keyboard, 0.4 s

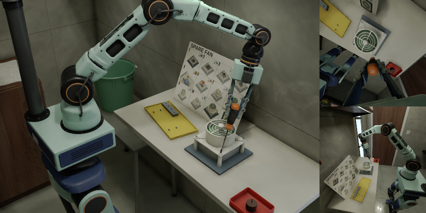R 266 710 1086, -21 96 -16, 97 19 -14, 29. Base. Camera 955, 0 54 84, 100 0 0

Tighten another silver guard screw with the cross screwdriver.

> a8 r2 s7 i2 l3 x27
